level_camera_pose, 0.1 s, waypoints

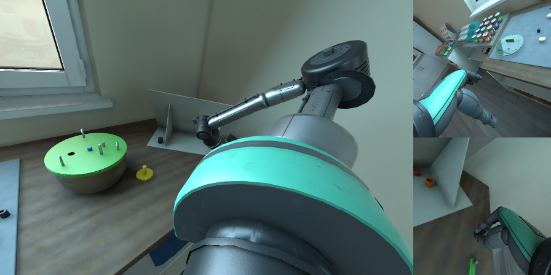R 131 416 487, 5 100 2, 89 -5 46, 0, tips 15 37 124, 24 50 126, 6 53 125, -10 40 60, -21 40 54. L -436 259 -380, 0 100 0, 99 0 16, 96, tips 15 12 123, 21 -106 124, 4 -106 125, -13 -107 122, -28 -104 102. Base. Head -69 28. Camera 471, 10 53 84, 98 -19 0
R533604372505600502589495546000t500500500i500500500m500500500r500500500l500500500 L391565155500600500599500516096t500500500i500500500m500500500r500500500l500500500 B500500500 E500500

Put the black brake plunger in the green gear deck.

R533603372505600502588495547000t501507498i499496499m500497498r499501499l500501500 L391564155500600500599500515096 B501500500 E501500
